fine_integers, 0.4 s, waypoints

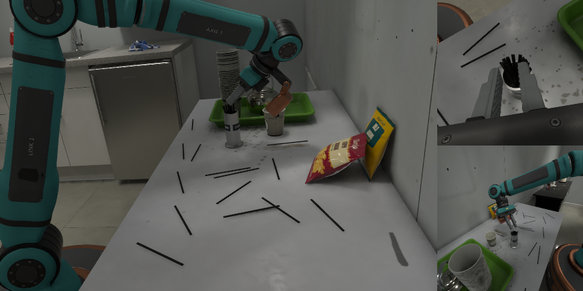R 416 511 150, -71 0 -71, 0 100 0, 20. Camera 857 -414 431, -44 81 -38, 89 44 -11
41622,51120,15044,-7,-23554,-6,2022

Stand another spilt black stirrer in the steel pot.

42942,48794,15817,-1017,-25059,183,5334
